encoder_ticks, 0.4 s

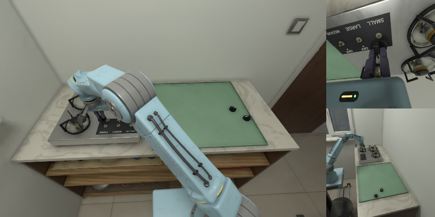R joints -49 47 -4 70 -18 75 25, 486 461 1009, 0 0 -100, 1 100 0, 10. Torso joints 554. Base. Camera 20 180 1542, 68 -4 -73, -5 -100 0
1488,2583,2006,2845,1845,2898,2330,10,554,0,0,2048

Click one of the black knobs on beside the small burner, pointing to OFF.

1489,2608,2009,2871,1866,2837,2355,0,554,0,0,2048
